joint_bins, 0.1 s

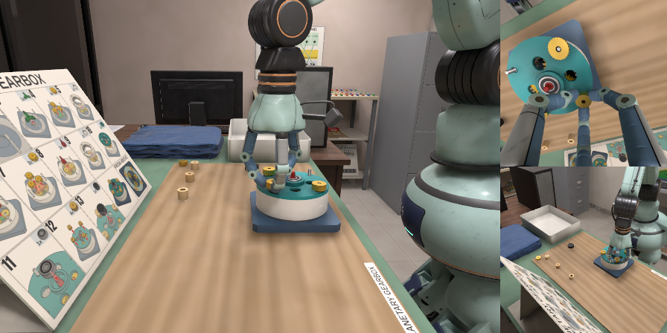R joints -30 16 119 -7 37 -15, 344 204 90, 0 0 -100, 63 77 0, 18, tips 0 -17 145, 14 9 145, -15 9 145. Torso joints 270. Base. Camera 286 726 288, 18 -93 -31, -98 -19 1

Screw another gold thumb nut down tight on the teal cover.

129 128 128 131 128 170 6 128 128 128 128 128 128 128 128 128 128 128 128 128
